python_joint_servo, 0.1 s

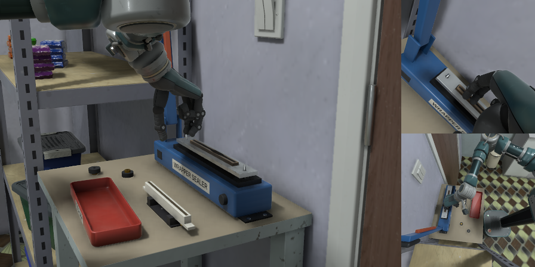R joints 94 34 -104 106 -126 65 -103, 576 -28 114, -1 0 -100, 99 11 -1, 50, tips 15 14 124, 24 79 125, 6 79 125, -10 40 66, -22 39 59. Torso joints 712. Base. Camera 117 -815 350, 53 81 -26, 84 -55 -1
arm.servo_j([1.645, 0.597, -1.820, 1.844, -2.206, 1.138, -1.798])
arm.gripper.move(0.050)
arm.move_thumb(0.015, 0.014, 0.124)
arm.move_index(0.024, 0.079, 0.125)
arm.move_middle(0.006, 0.079, 0.125)
arm.move_ring(-0.010, 0.040, 0.066)
arm.move_little(-0.022, 0.039, 0.059)
torso.move(0.712)
base.move(0.000, 0.000, 0.000)

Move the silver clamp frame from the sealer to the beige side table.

arm.servo_j([1.649, 0.625, -1.832, 1.757, -2.192, 1.145, -1.785])
arm.move_thumb(0.015, 0.015, 0.124)
arm.move_middle(0.006, 0.080, 0.125)
arm.move_ring(-0.010, 0.039, 0.066)
arm.move_little(-0.021, 0.039, 0.059)
torso.move(0.714)
